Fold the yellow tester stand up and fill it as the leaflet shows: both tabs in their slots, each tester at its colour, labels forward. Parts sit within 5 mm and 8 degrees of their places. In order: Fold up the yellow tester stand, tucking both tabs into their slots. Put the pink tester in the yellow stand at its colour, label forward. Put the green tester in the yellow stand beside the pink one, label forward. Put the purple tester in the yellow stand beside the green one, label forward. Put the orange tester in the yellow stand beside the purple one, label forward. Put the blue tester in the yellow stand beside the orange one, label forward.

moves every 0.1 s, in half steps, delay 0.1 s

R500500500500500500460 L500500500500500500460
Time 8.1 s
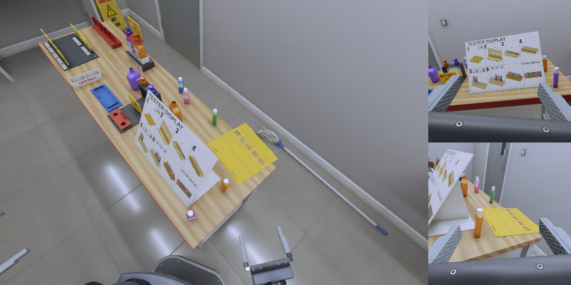C559 R542665270483507598595474519110e544593174 L379640268570507571568524431110e392614174

R501494498494498500460 L514494503497504503460
R502488496483496499460 L534486507494508510460
R505482493476496501500 L560488512489514517500
R508484490474496500460 L580502516485520520500
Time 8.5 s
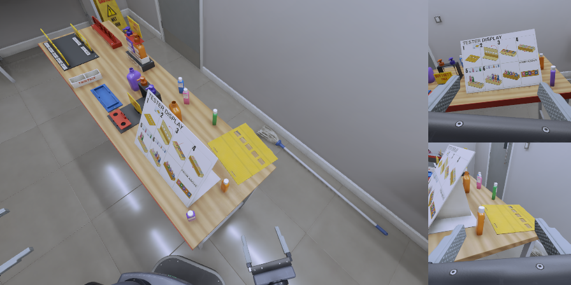C559 R542664269481515597594475522090e539593170 L383638269572513568564525428106e393612175

R510488487474496500460 L597518521482524523460
R513492484472496499460 L605528524481526525460
R515496480472496499460 L606534522483526525460
R517500479474496500460 L604536521483526525462
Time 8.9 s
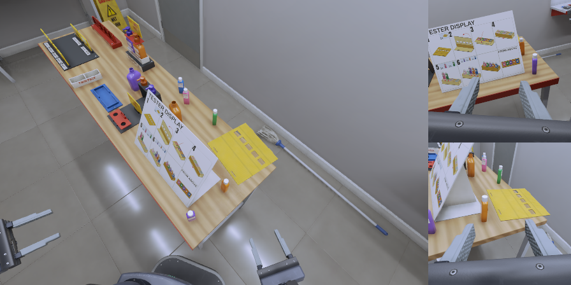C559 R545661266478533592593480529068e528594159 L404642273579533552546524415048e399606179

R518506477471496501460 L606538522481526525500
R519510475470496500460 L606540522481528525500
R518512471468494500468 L601540522481528525500
R522514468464494498500 L604540521481528525500
